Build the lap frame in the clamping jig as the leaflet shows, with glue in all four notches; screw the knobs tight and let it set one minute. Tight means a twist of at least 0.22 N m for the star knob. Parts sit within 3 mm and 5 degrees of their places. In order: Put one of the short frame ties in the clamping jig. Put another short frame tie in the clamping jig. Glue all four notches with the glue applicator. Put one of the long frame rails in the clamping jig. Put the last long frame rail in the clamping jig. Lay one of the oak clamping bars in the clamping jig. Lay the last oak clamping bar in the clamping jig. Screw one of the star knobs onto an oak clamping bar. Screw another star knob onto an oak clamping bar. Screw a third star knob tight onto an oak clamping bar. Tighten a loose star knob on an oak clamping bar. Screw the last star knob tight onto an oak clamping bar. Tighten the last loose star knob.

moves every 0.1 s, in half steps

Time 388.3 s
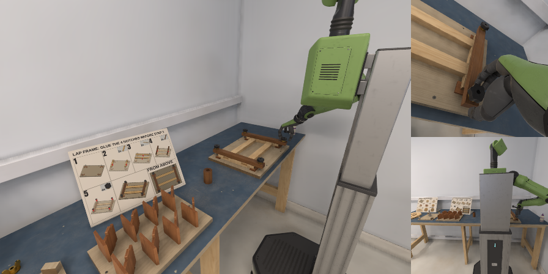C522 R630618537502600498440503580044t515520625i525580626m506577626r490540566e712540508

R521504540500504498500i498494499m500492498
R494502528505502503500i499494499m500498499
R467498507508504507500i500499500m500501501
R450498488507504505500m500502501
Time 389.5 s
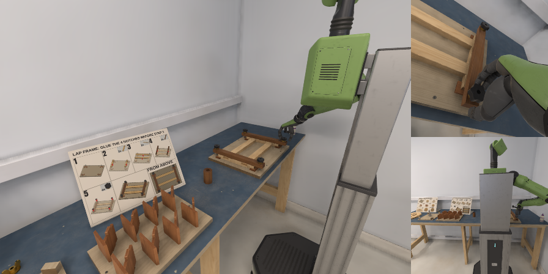C522 R630618537502600498440503580044t515520625i525580626m506577626r490540566e712540507

R507504521502482502500m499492498
R474500495508458509500i498493499m500498500
R473498487508446510500i499495499m500501500
R488498492506446507500
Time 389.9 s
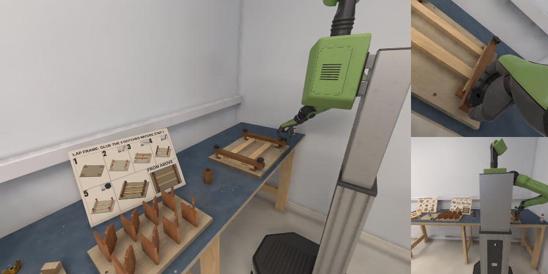C522 R628618537497600502419496559039t515519625i523573625m506574625r490540566e712534514

R498500498505446505500i500498500
R500500502505448505500i500501501
R502500502503466503500i501502501
hold
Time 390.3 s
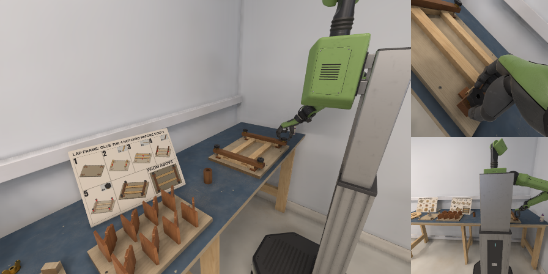C522 R627619538493600504406492532040t515519625i524573626m506574625r490540566e710525523

Ri500501500
hold
Rt500505500i500494500m501497501
R500500500t500506500m500496501
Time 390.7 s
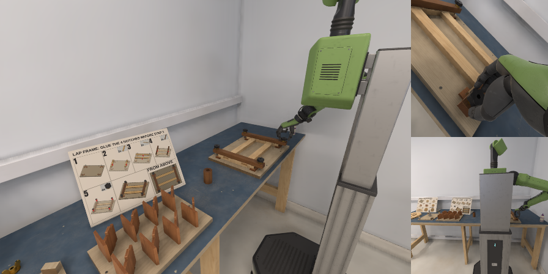C522 R627619538493600504406492532038t515520625i524573626m506574625r490540566e709525524

Rt500506499i500494499m500495500
Rt500502500i500499500m500494500
Rt501500500m500497500
Rt502516496i499490498m500493497r500500499
Rt503532489i498482495m499486494r500500497
Rt503533487i498481494m499485493
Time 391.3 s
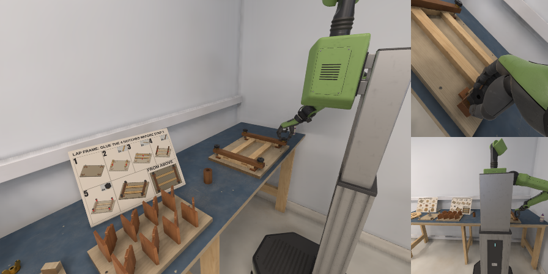C522 R627619538493600504406492532030t515524624i524569626m506569625r490540565e709525524

Rt503529490i497483495m500487495r500500497
R500500500500506500500t504530489i497482494m500485494r500500497
R498500500498514500500t505532488i497481494m500484494
R498500500498522498500t505535486i497480493m500483493r500500497
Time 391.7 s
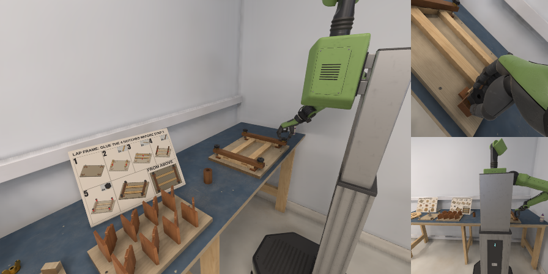C522 R627619538494600503407493537028t514526624i525568626m506569625r490540561e710526522

R498500500498528498500t506539483i496479493m500481492
R498500500497530497500i496478492r500501497
R500500498499530496500
R500502500500528498500t508539482
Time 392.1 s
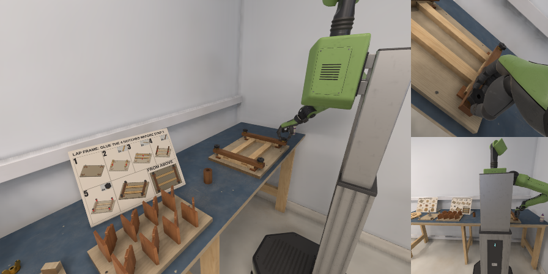C522 R627619538496600503417495555027t513526624i526568625m507569625r490541557e712532516

R500500500498526498500r500501499
R500500500498522498500
R498500500500520498500
R500500498500514498500t508540482r500501499
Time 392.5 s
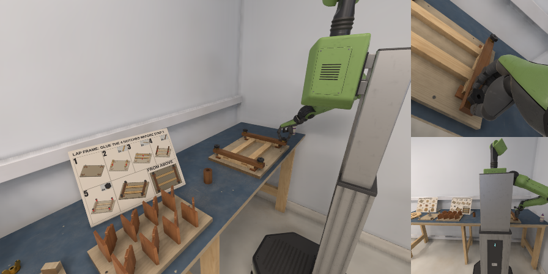C522 R627619538498600502427497568027t513525624i526567625m507569625r490542556e712538510

hold
R500500500
hold
R500500500500502500500t510540482
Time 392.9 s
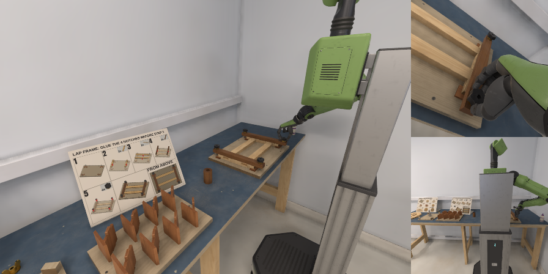C522 R627619538498600502429497570027t513525624i526567625m507569625r490543556e712539509

R500500500498514498500
R500500500497526497500
R500500500495532497500
R500500500495534497500
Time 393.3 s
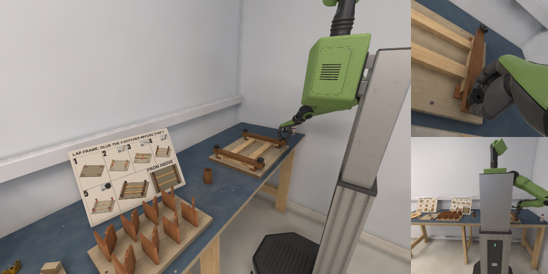C522 R627619538500600500442500582027t514525624i526567625m507568625r490543556e711544504

R500500498493534497500
R500500498493532497500
R500502500493532497500t509541481i495479493
R500502498493534497500
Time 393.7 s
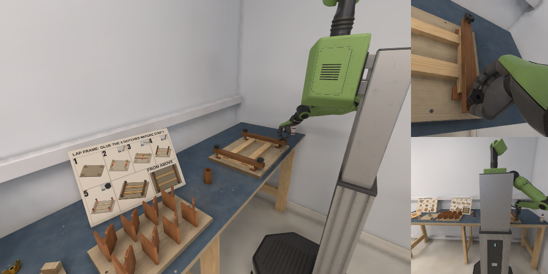C522 R627619538500600496463504593028t514524624i526567625m507567624r490543556e707552499

R500500498492534500500
R500502498492532500500
R502502498496520499500t511542481i496480493m498484494
R501500496498508498500
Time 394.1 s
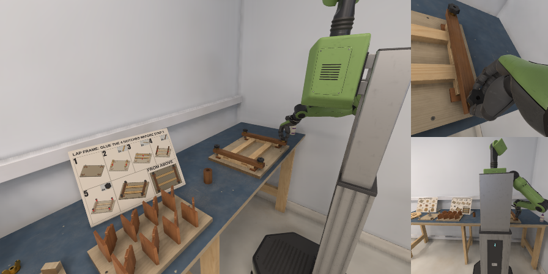C522 R627619538499600493479507598028t514523625i525566625m506567624r490543556e704557496

hold
hold
R500500500500500500500
hold
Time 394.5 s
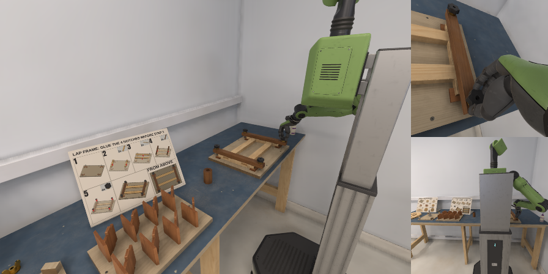C522 R627619539499600493479507598028t516522625i525566625m506565624r490543556e704557497

Rm500487495
hold
Rt505528491i497489496m500492497
R499500496t501505500i499498500m500499500
R499502494498500498500t500499500i500501500m499501500
Rt501498499i501503500m499502500
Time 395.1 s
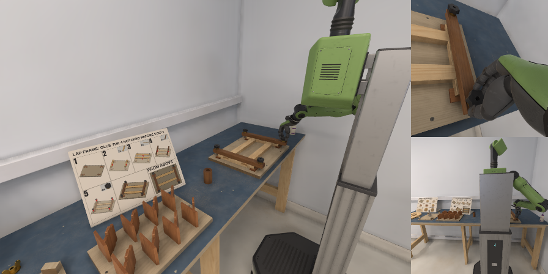C522 R627619539499600493479507597031t515520625i525567625m506566624r490543556e704557496

R501502494500498498500t501498499i501504500m500503500
R501500494500496500500t501494499i500506500m500506500r500499502
R501500496504482501500t500495500i499508500m501510501r500499505
R500502498511450502500t499498500i499506500m501511501r500497506
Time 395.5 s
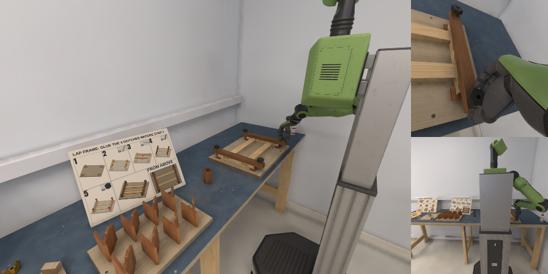C522 R627619538500600493476507597041t516516624i525572625m506572624r490542557e705556497

R502502498515422503500t499501500i499502500m501504501r500498506
R503500497513410505500t499502500m500498500r500499505
R502498498510408508500t500502500
R500500498506408509500r500500502
